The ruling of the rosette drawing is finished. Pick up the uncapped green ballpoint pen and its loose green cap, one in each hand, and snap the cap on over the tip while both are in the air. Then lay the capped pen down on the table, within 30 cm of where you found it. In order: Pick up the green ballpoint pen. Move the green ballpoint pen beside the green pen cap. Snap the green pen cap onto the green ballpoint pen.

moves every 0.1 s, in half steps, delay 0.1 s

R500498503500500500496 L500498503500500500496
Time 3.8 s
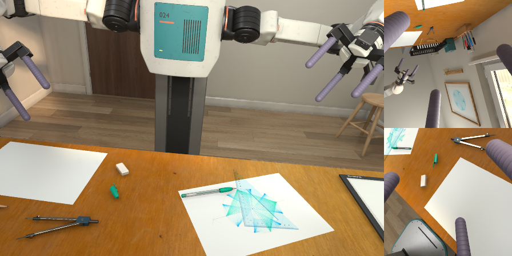C529 R411568392567556451455477414116e342525518 L580547399435560453553493416116e646537520

R511502501501498499500 L494498503497502497500
R530506500504498499489 L484500501495504494490
R550514498508496500500 L475502499490506492500
R565520498511492501491 L466502498486508488491
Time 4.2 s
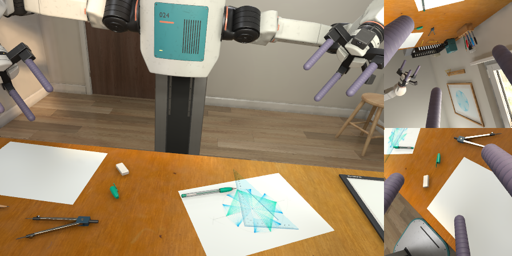C529 R417570392568557454457481412105e343522514 L577548399436561453551487415106e646536519

R580522495513492499500 L459502499484512485500
R589524494514492498491 L452502500481514482491
R596526496514490498500 L448502499480514481500
R598528495516490499491 L446502497480514481491
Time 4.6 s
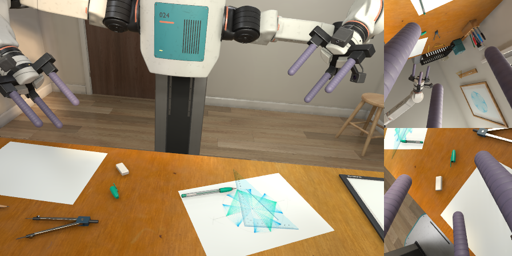C529 R433575390571561464462490408087e346515502 L569549398439562451541472413088e646535517

R598528495517490498500 L445504499480514481500
R598526495516490497491 L445504499480514481491
R596526496514490498500e554488416 L445504499478514482500
R596526496516490499491 L446502500478516482491
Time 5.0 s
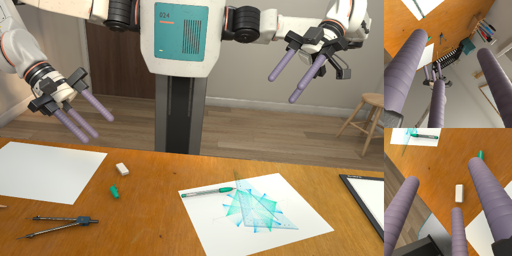C529 R455582389574564478470502405069e355511484 L556550397443563448526453415070e646530511

R596526496516490499500 L446502500480516481500
R596526496514490498491 L445502499480514481491
R595526495516490497500 L443502497480514481500
R595526495516492497490e566540430 L445502499480514481491
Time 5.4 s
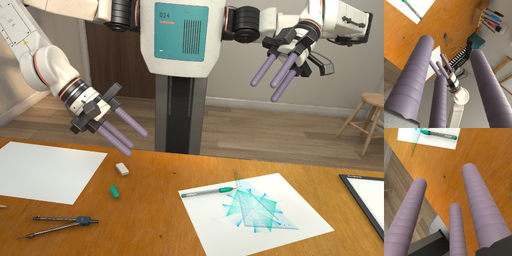C529 R480589387576565494479516404051e373512462 L543551396447563444506436423052e644523503

R595526495516492499500e568544435 L446502497478514482500
R595526495516490499491e578540437 L445502499478514482492
R595524495514490498500e583536443 L445502499480514481500
R596524496516492497494e588544448 L445500499480514481494
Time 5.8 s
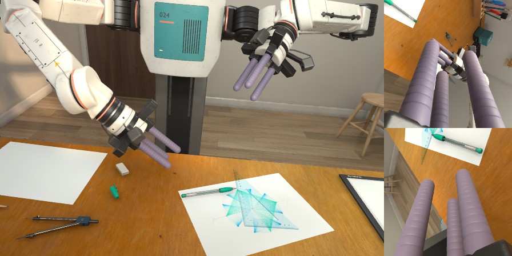C529 R502595386576564508486528405033e390520448 L531552395450562440488426434036e641516494

R584524497514492498500e577552460 L453500499482512484500
R571518498510492499497e572546467 L460500501485512487497
R555514498507496499500e564526475 L469500501488510489500
R543510499507498499500e552518483 L474500502490506492500
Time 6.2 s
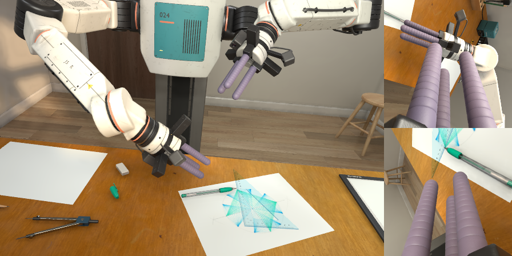C529 R518600385576562519492538408024e406528441 L522553394451560437474421445027e637511487

R526504498504498499500 L483498502
R508500500 L491498502499502499500
hold
L499496501
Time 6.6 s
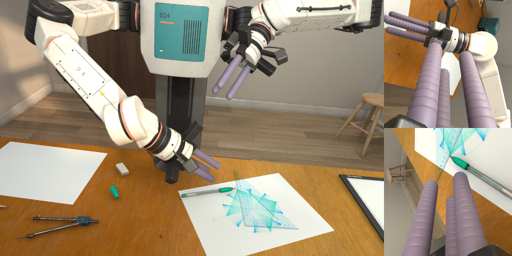C529 R522601384576562521493540408024e410530440 L520553394451560436471420447027e636510485

hold
hold
hold
R497496503 L498498504
hold
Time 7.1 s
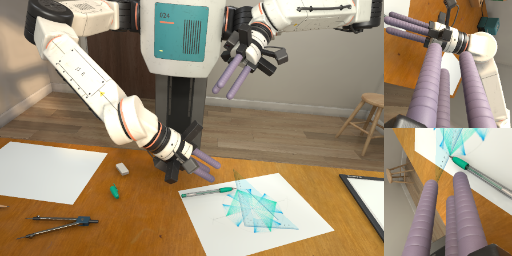C529 R522601384576562521493540408024e410530440 L520553394451560436471420447027e636510485

L497496503
hold
hold
R511504501
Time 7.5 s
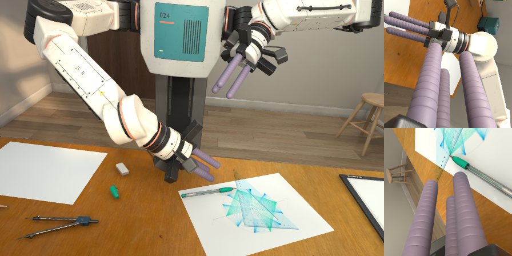C529 R521600384576562521493539408024e409530440 L520552394451560436471420447027e636510485

R526510498
R538518498
R541526495
R527532497
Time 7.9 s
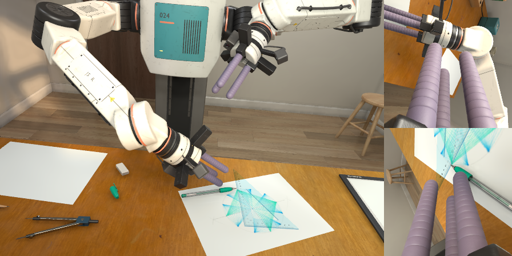C529 R528604383576562521493540408024e414532439 L520552394451560436471420447027e636510485

R508532500
R499526501
R500518503
R500508503
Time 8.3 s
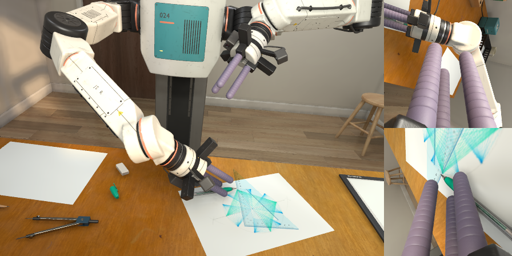C529 R531610383576561521493540408024e419538438 L520552394451560436471420447027e636510485

R498506504
R498506504500500500490
R498506504500498500490
R498506504500498500490
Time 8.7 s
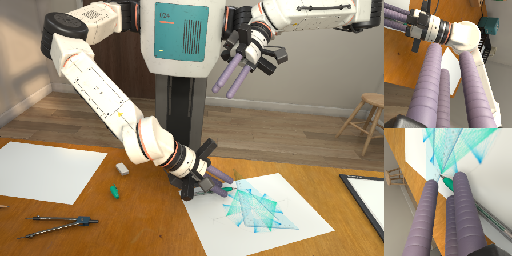C529 R531610383576561521494539408023e419538438 L520552394451560436471420447027e636510485

hold
R499504501499500501493
hold
hold
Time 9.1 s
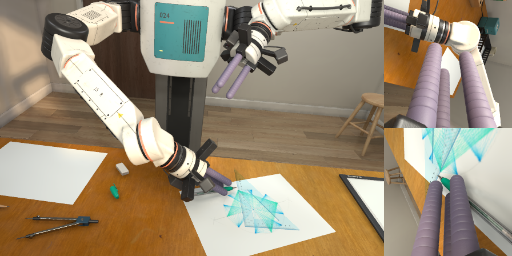C529 R531611383576561521494539408013e419538438 L520552394451560436471420447027e636510485

hold
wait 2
R499486501 L496500501499500499500
R497468500501502501500 L490500501497500497500
R498444491506506500500 L487500501496502496500
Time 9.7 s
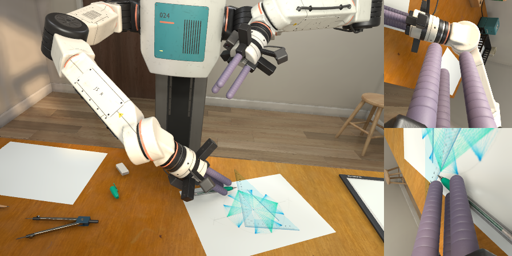C529 R531609383576562521493539408013e419536438 L520553394451560436471420448027e635509484

R495432480510510499500e507464496 L486500499494504497500
R495440462517516501500e520478495 L483502499494504497500
R495456450523522501500 L480502496495504494500
R494466446524524500500 L476502495493504493500
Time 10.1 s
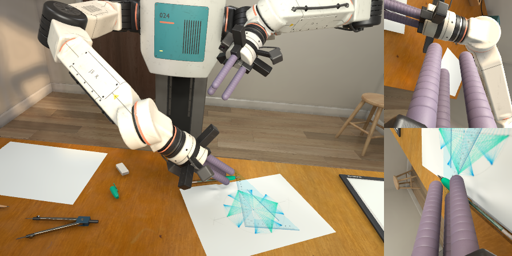C529 R530597376577560519484548414013e422531437 L517553394451559435467419451027e633508481

R493466444523526501500 L473504494492504494500
R493468447524526503500 L472504496490506492500
R493468450524526503500 L472504496491506490500
R491466457523524501500 L469506496491506490500
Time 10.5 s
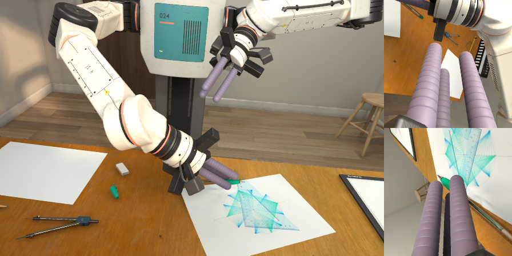C529 R529590364580558515468563429013e429531437 L511554392452558434460418458027e629505475

R489464464523524501500 L468506494490508492500
R487464474524524503500e511508498 L469504493490508492500
R487462485524524503500 L472504493490506492500
R483460499525524501500 L472502496492504491500
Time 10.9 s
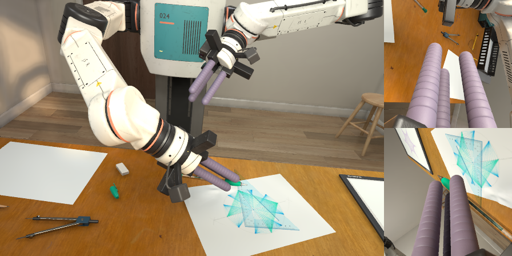C529 R527583356581557511455573449013e431531437 L505556390452556432453419466027e623502469

R481454512525524501500 L475502499493504493500
R477454529525522501500 L479502498492504494500
R477454543527520503500e434470511 L485502498493504495500
R478456550524518503500e434476514 L486502499496504496500e490504482
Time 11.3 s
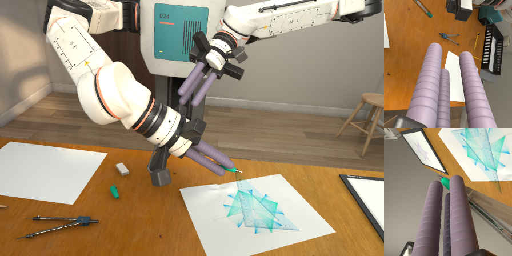C529 R523574359582556507447581473013e417523439 L500557388453555430448420472027e619500465

R479458551521514502500 L487500498497502497500
R485470543517510501500 L490500498497502497500
R490480531511506501500 L493498501
R495490518 L496500501499500499500
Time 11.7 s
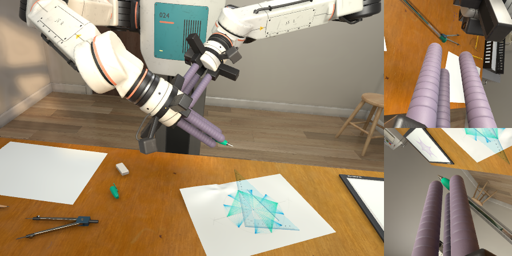C529 R519566369582557507444582490013e406517442 L498558388453554430445420475027e618501463

hold
hold
hold
L493504493
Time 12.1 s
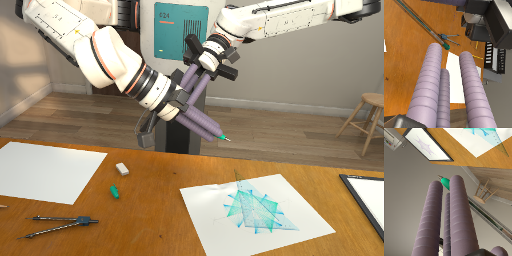C529 R519566370582557507444582492013e406517442 L497558388454554430445420475027e617500463

L487512482499502499500
L483518478
L483520478
L484516482
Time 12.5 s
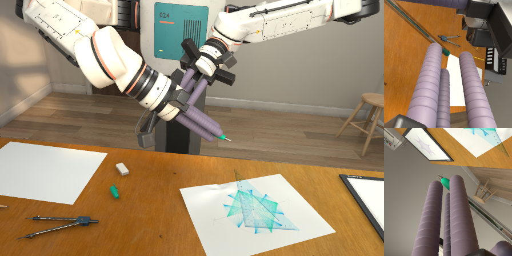C529 R519566370582557507444582492013e406517442 L495561384453555430444421475027e613502459

L488510487
L493504495
hold
hold
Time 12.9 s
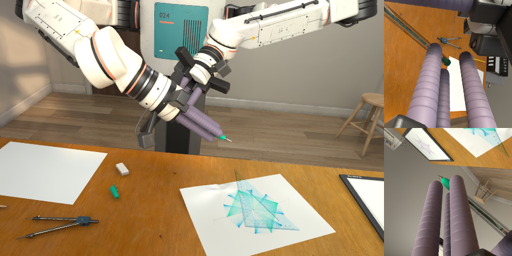C529 R519566370582557507444582492013e406517442 L493564381453554430444421476027e612502457

L499498501499500501473
R499498501
hold
hold
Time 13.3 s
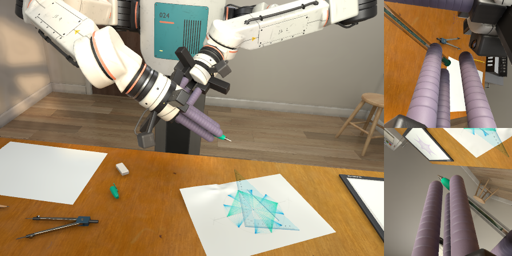C529 R519566370582557507444582492013e406517442 L492563381453554430445420476012e612503457

hold
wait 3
R500498503500500500513
hold
hold
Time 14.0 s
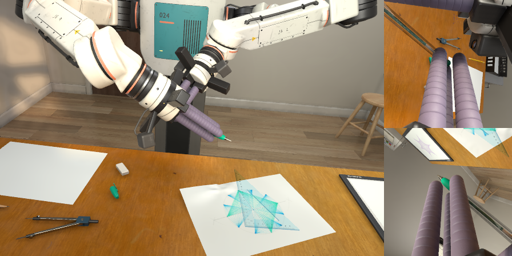C529 R519565370582557507444582492025e406517442 L492564381453554430445420476011e612503457

hold
R497492497
R494484487
R490476480 L500502503500502497500
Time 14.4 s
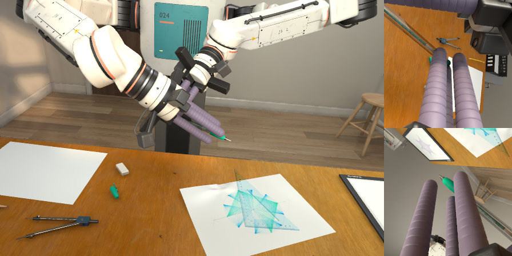C529 R518565369582557507444582492026e406517442 L492564381453554430445420476011e612503457

R485476478500500503500 L497508506499506496500
R475490485499502511500 L495516510496510493500
R461514495499502520500 L494524514495514491500
R447532505499502528500 L492532518493518490500
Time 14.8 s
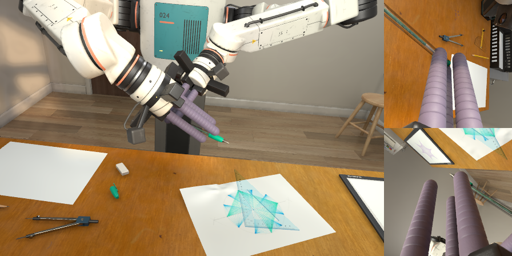C529 R514562364579561507439579492026e409514442 L492566382451555432440422481011e612503457

R440546511498502534500 L490538522494522487500
R438550515498502537500 L492540524492524485500
R437552517498502537500 L492542524491524484500
R438550515498502537500 L490544522492526483500
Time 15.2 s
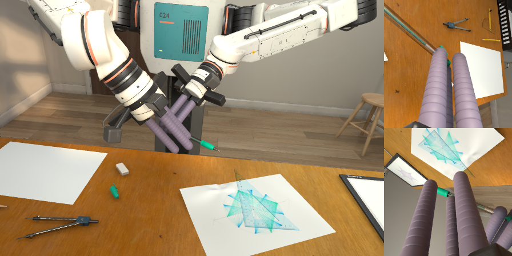C529 R499574367559581504419559493026e407506444 L490577387445556438429429498011e611504456

R437550517498504537500 L490542522494526484500e491506490
R437550517497504538500 L490542522492524485500e489510488
R437550514497502538500 L493542522491524484500e484502488
R437548514500502538500 L493542522491524484500
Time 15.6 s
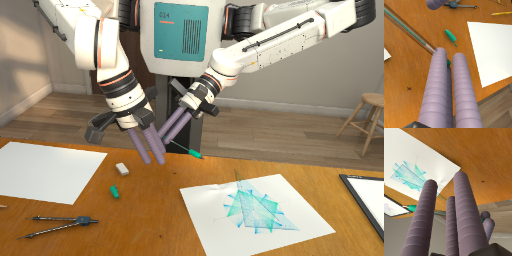C529 R486586370534594501406534494026e409499446 L488586391441560445422439516011e609505454

R436548515500502538500e535476500 L493542522494524484500
R441544516498502534500e537480499 L492538521494522487500
R447538516498502531500 L494530517495518488500
R457530512499502525500 L495524515496514490500
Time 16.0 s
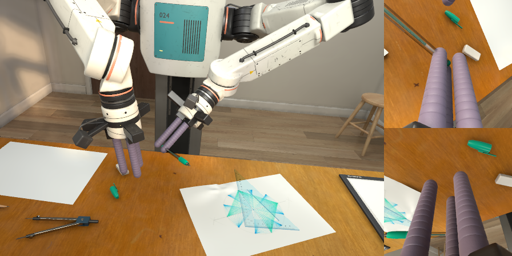C529 R473596372509600500401509496026e415494447 L487595395439563452421448532011e606504451

R470520508499502517500 L497516511496510493500
R481510506499500511500 L498510507497506497500
R493502504
hold
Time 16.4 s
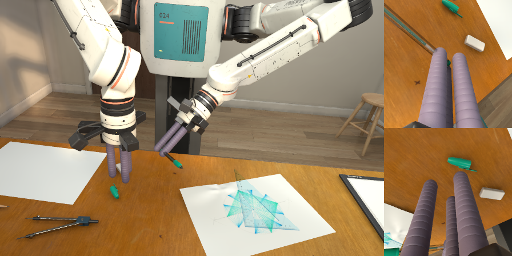C529 R468599373500600500400500496026e417493447 L486598396439564454421451537011e605504451

hold
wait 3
R501500501
hold
hold
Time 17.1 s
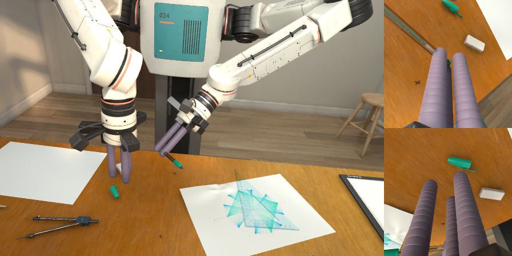C529 R469599373500600500400500496026e418493447 L486598396439564454421451537011e605504451

hold
R493510501500502500500
R487524498
R485538495
R483544494500502500500
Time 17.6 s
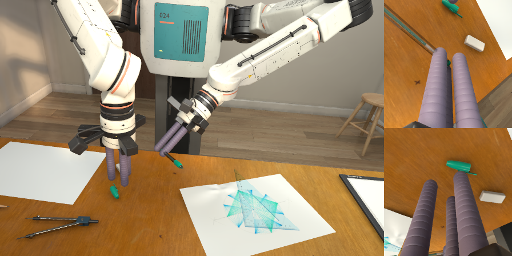C529 R467603373500600500400500497026e417496445 L486598396439564454421451537011e605504451

R487542498
R493534498
R497526500
R500518503
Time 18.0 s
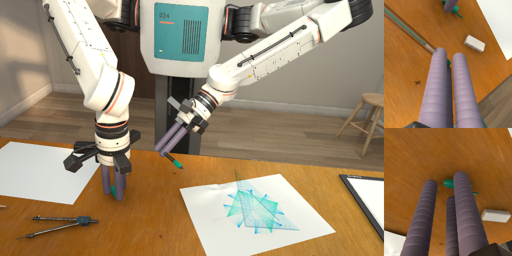C529 R465612371500600501400500497026e417501443 L486598396439564454421451537011e605504451

hold
R498504504499500499503
R498504504500500500475
hold
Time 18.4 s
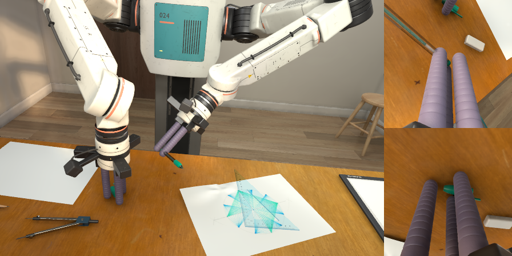C529 R465613371500600500400500498025e417501443 L486598396439564454421451537011e605504451

hold
hold
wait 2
R499488501 L493498501
R500468500499500499500 L489498499
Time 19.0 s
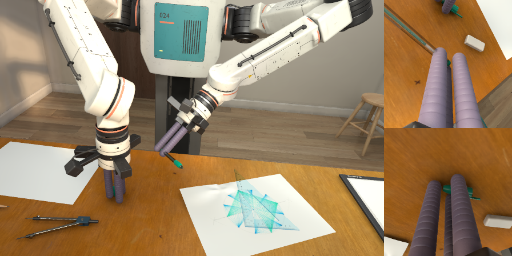C529 R465613372500600500400500498016e417501443 L487598396439564454421451537011e605504451

R515442492499500493500 L484496501499502499500
R532430482499502487500 L482496501
R553434463497506479500 L479496498500502500500
R572446451496506471500e516522488 L479498498499502501500
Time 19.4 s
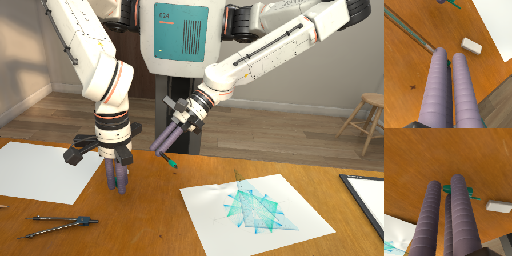C529 R470601368507600499400507499016e416499445 L483597396439565455421452538011e601503448

R581450446496506469500 L480498496497502500500
R583446446495506467500 L485498498
R581446446495508467500 L487496501500502500500
R576448450495508467500 L490496501
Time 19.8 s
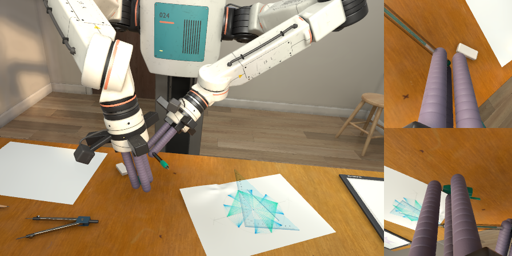C529 R488590356529595496405530503016e422505441 L479597395438564455422452539011e598503446

R561460472496506471500
R540472496495504477500
R515488516497502484500
R496500525
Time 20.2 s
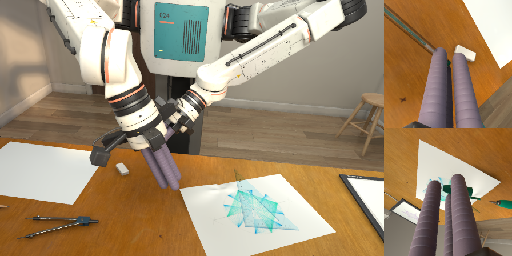C529 R499583351545589492411546506016e422508440 L478597394438564455422452540011e597503446

R493502519
hold
hold
hold
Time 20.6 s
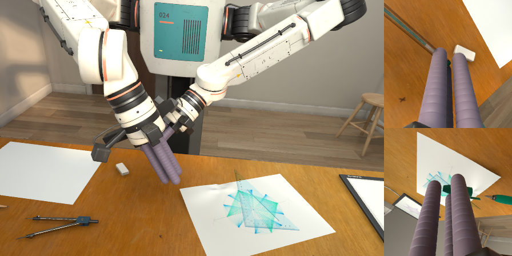C529 R499583354548587492413549506016e417507442 L478597395438564455422452540011e597503446

R495500510504502502500
R491502517504504502500
R491504519503504500500
R489504521
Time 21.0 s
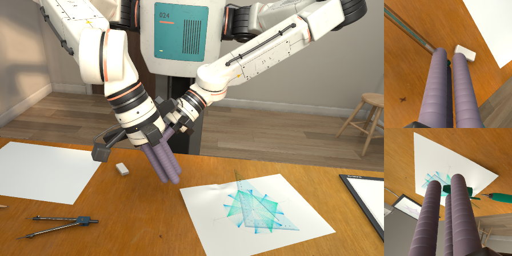C529 R498584356547588492413548508016e415506442 L478597395438564455422452540011e597503446

R490504522
R490504522
R492504521501502501500
R489504518503504500500
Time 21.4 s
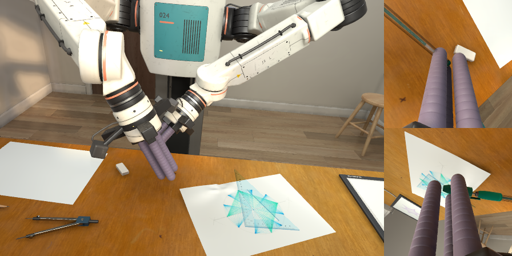C529 R496585360547588493413548509016e411505444 L478597395438564455422452540011e597503446

R488504514504506499500
R490504509504506499500
R494504508507506502500
R498502510510506502500
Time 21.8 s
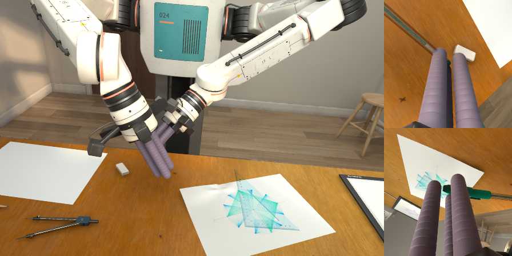C529 R494587362547588493413548515016e409504444 L478597395438564455422452540011e597503446

R502502509511506503500
R504502507511504503500 L501498499
R505498509499494501500e511498498
R502494509486484499500
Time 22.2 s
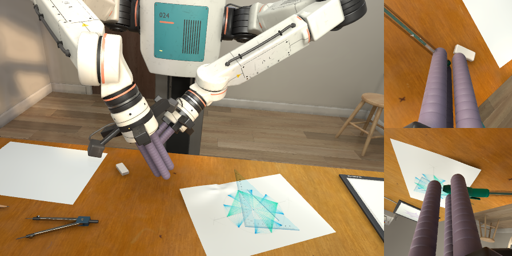C529 R494587363545589498413545521016e411505443 L478597395438564455422452540010e597503446

R500494508487488498500 L500496497
hold
R498500504500498500500
hold
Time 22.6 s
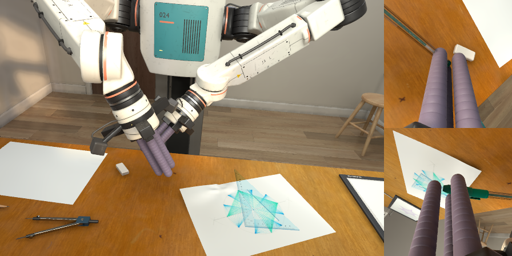C529 R494586363547588494412547511016e409503444 L478597395438564456422452540010e597503446

hold
R500500508500498500500 L502496496497498500500
R497500511 L505494493
R496504514500498500500 L506494489497496500500
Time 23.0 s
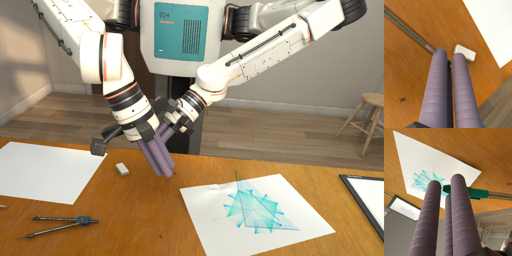C529 R495587363547588494412547510016e409503445 L478597395438564455422452540010e597503446

R498506515501498501500 L508492482
R496510520506498503500 L510490478497494500500
R496512522 L510490475496494498500
R496512525507498502500 L511490474
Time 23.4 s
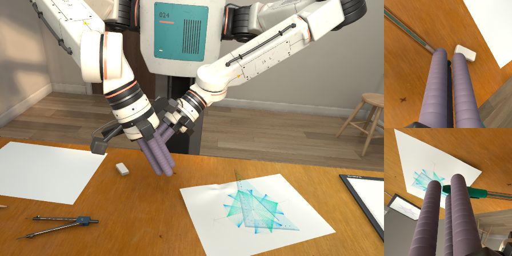C529 R495586364547588494412547509017e408503445 L478598394438564455422452539010e597503446

R495512524 L510488475494494500500
R495512524
hold
hold
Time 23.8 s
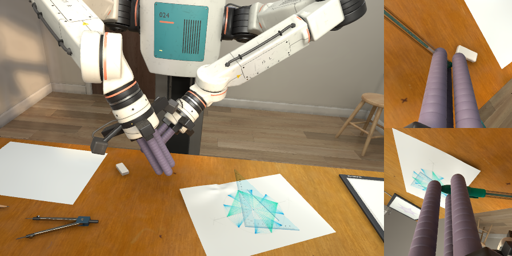C529 R495587365547588493413548509016e408503445 L478598394438564455422452540010e597503446

R498508515506498503500 L506492483497496500500
R499504511503500503500 L503496492497498500500
R498500507500500500500 L501496499499500499500
R498498504 L498496504500502500500
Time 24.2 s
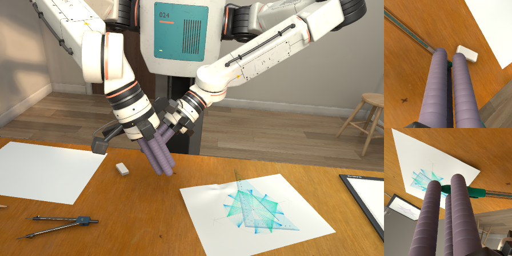C529 R495587365547588493412547509016e408503445 L478598394438565455421453540010e597503446

R497496500500500500500 L495498507
R500496497497500500500 L495500507
R500494497 L497500508
hold
